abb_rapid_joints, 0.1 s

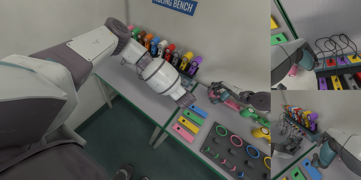R joints 52 50 -58 99 75 -43 24, 666 -131 136, -18 46 -87, 93 36 0, 20, tips 24 30 133, 26 86 135, 9 54 93. L joints 86 23 -119 103 20 -71 -56, 686 32 79, 97 18 -16, 13 17 98, 0, tips 21 -46 153, 25 -68 155, 9 -55 79. Torso joints 554. Base. Camera 107 39 743, 48 31 -82, 54 -84 0
T_ROB_R: MoveAbsJ [52.3,50.1,-57.8,99.1,74.9,-42.8,23.7], vmax, fine, tool0;
T_ROB_R: g_MoveTo 19.6;
T_ROB_R: Set_thumb [24.4,30.2,133.1];
T_ROB_R: Set_index [25.5,86.3,135.2];
T_ROB_R: Set_middle [8.8,54.1,93.1];
T_ROB_L: MoveAbsJ [86.0,23.1,-118.7,102.6,19.6,-70.8,-55.5], vmax, fine, tool0;
T_ROB_L: g_MoveTo 0.0;
T_ROB_L: Set_thumb [21.2,-45.8,152.9];
T_ROB_L: Set_index [24.8,-68.5,154.9];
T_ROB_L: Set_middle [8.8,-54.8,78.8];
Set_torso [554.5];
Set_base [0.0,0.0,0.0];

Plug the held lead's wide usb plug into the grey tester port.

T_ROB_R: g_MoveTo 19.9;
T_ROB_R: Set_thumb [24.3,30.1,133.0];
T_ROB_R: Set_index [25.4,86.5,134.5];
T_ROB_R: Set_middle [8.8,54.1,93.2];
T_ROB_L: MoveAbsJ [84.8,21.7,-118.5,96.1,20.2,-65.8,-57.0], vmax, fine, tool0;
T_ROB_L: Set_thumb [23.4,-61.9,147.5];
T_ROB_L: Set_index [27.4,-52.7,149.1];
T_ROB_L: Set_middle [8.8,-54.9,78.7];
